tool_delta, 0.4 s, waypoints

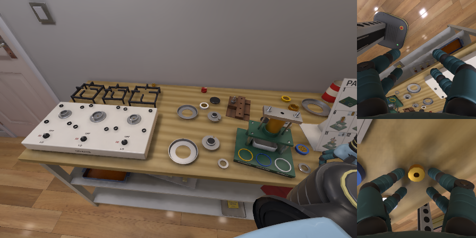R 611 595 294, -7 100 -5, 62 0 -78, 35, tips 19 -26 131, 19 26 131, -19 25 131, -19 -25 131. L -332 242 25, 0 100 0, -74 0 67, 49, tips 19 33 131, 19 -33 131, -19 -33 131, -19 33 131. Base. Head -29 46. Camera 612, 0 72 70, 100 0 0

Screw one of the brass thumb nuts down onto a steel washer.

R500500500500500500488t500506500i500493500m500495500r500505500 L500500500500500500501t500500500i500500500m500500500r500500500 B500500500 E501500
